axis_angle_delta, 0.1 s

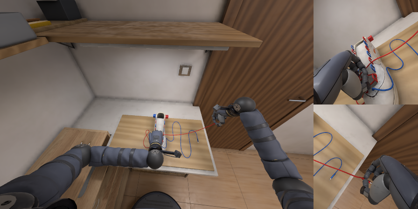R 528 -319 1030, -25 -1 -97, 97 8 -25, 0, tips 17 37 106, 19 53 108, 6 45 63, -10 43 56, -22 42 51. L 447 19 945, 34 0 -94, -94 -7 -34, 0, tips 16 -37 106, 20 -49 108, 6 -45 63, -10 -43 56, -22 -42 51. Base. Camera 132 7 1560, 71 6 -70, 8 -100 0

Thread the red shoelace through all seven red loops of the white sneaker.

right position: 0.0 0.0 0.0; thumb: -0.1 0.5 -0.3; index: 0.1 -0.5 -0.3; middle: 0.0 0.0 0.1; ring: 0.0 0.0 0.0; little: 0.0 0.0 0.0
left position: -0.1 0.2 0.2; thumb: 0.2 -0.7 -0.2; index: 0.1 0.5 -0.4; middle: 0.0 0.1 0.0; ring: 0.0 0.0 0.0; little: 0.0 0.0 0.0
base: 0.0 0.0 0.0
